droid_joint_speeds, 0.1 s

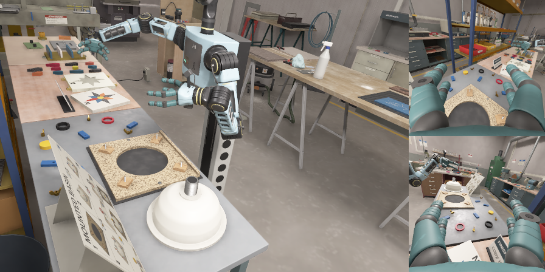R joints 104 66 -127 72 14 78 149, 529 -277 282, 17 98 -7, 97 -15 20, 112, tips 19 -66 131, 19 66 131, -19 66 131, -19 -66 131. L joints -7 22 56 128 -76 87 -125, 391 349 322, 74 -67 -12, -66 -74 9, 101, tips 19 58 131, 19 -59 132, -19 -59 132, -19 59 132. Torso joints 773. Base. Camera 701 1255 712, -43 -75 -50, -89 43 13

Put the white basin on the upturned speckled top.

[0.00, 0.00, 0.00, 0.00, 0.00, 0.00, 0.00, 0.00, 0.000, 0.000, 0.000, 0.000, 0.000, 0.000, 0.000, 0.000, 0.000, 0.000, 0.000, 0.000, -0.07, 0.77, 0.08, -0.62, -0.04, 0.46, 0.13, 0.25, 0.000, -0.059, 0.002, 0.000, 0.043, 0.003, 0.000, 0.043, 0.003, 0.000, -0.043, 0.003, 0.000, 0.000, 0.000, 0.00]
